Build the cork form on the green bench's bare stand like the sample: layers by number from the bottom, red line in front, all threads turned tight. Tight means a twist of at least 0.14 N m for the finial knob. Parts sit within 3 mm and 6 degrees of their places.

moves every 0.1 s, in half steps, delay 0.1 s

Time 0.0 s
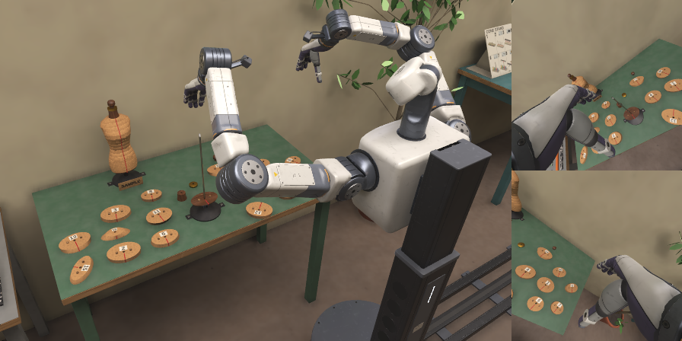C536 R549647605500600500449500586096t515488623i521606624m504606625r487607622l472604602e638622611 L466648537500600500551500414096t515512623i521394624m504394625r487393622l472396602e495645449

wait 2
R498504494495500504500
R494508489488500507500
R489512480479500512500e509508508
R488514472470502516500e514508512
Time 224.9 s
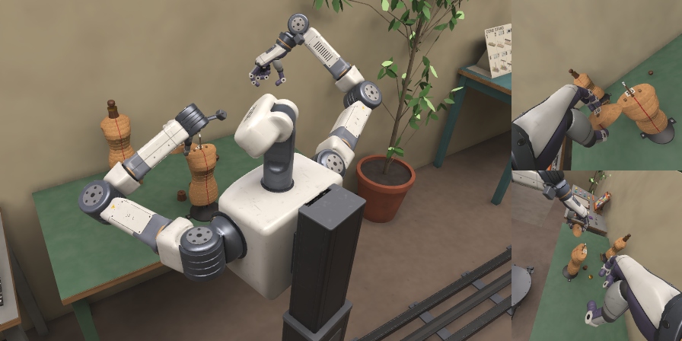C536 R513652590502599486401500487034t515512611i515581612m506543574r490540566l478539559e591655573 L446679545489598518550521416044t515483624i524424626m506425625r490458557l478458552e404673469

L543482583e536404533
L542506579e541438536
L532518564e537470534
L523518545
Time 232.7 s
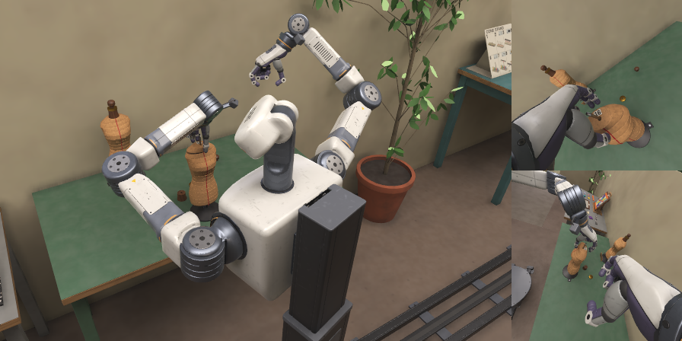C536 R513652590502599486401500487034t515512611i515581612m506543574r490540566l478539559e591656573 L455694563500600501556501417061t515491625i524415626m506415626r490460566l479461560e416667481

Lt500488500i500511500m500512500
L500500500497500500500
Lt500489500i500511500m500511500
Lt500497499i500502499m500502499l500500499
L501500502500506500500t500497499m500501499r500499498l500500498
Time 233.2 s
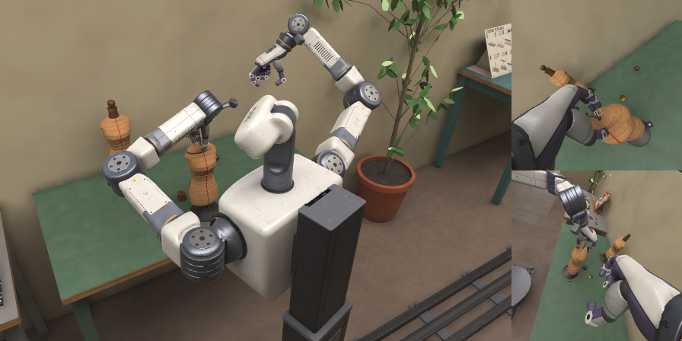C536 R513652590502599486401500487034t515512611i515581612m506543574r490540566l478539559e591656573 L455694563500600499556500417042t515482625i524426626m506425626r490460566l479461560e416666482

L501500502500510500500t500495499i500501500m500503499r500500497l500500497
L500500500502504499500r500500497
L499500498500496500500i500502500r500500497l500499498
L500502500500504500500i500503500e496494495
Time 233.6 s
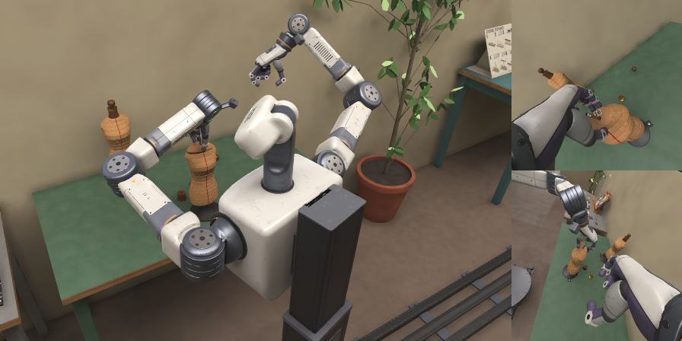C536 R512652590502599486401500487034t515512611i515581612m506543574r490540566l478539559e591656573 L455694563500600500554500416040t515481624i524425626m506426625r490460562l478461556e415667481

L500502500500514500500r500499498
L500504500500510500500l501500499
L499504498500498500500
L500504500500494500500
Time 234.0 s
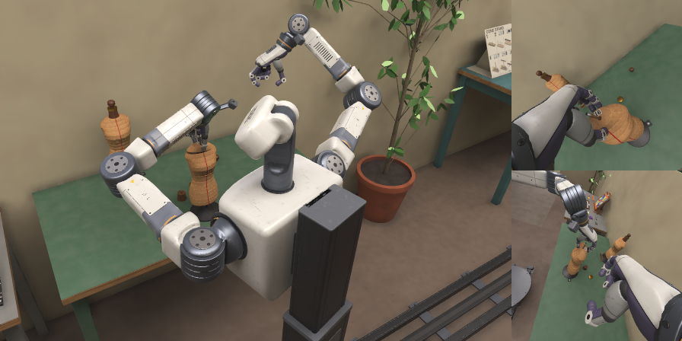C536 R513652590502599486401500487034t515512611i515581612m506543574r490540566l478539559e591656573 L456694563500600500549500413040t515481624i524426626m506426625r490459561l479460555e415666480

hold
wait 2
L500502500t500497500i499501500
L500500500t500499500i500501500m500501500
L498496501t500501500i500499500m500499500
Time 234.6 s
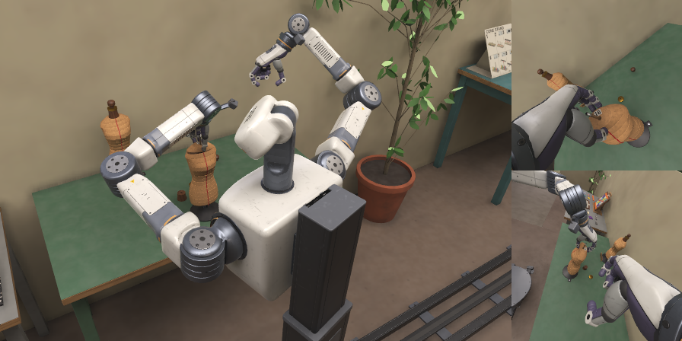C536 R513652590502599486401500487034t515512611i515581612m506543574r490540566l478539559e591656573 L456694563500600500551500414040t515481624i524426626m506426625r490459561l479460555e415666481

L498490501t500503500i500497500m500497500
L500482500t500505500i500494500m500494500
L502478499t500509500i500489500m500490500r500500502l500500502
L500482500i500492500
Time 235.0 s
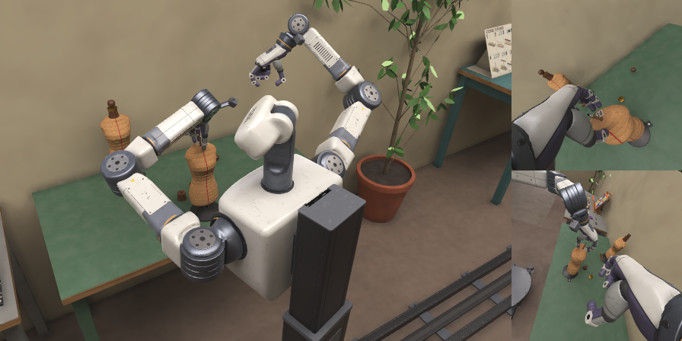C536 R513652590502599486401500487034t515512611i515581612m506543574r490540566l478539559e591656573 L455691563500600500551500414048t515485624i524422626m506421626r490459561l479460555e415665481

hold
Lr500500502l500500502
hold
Lr500500502
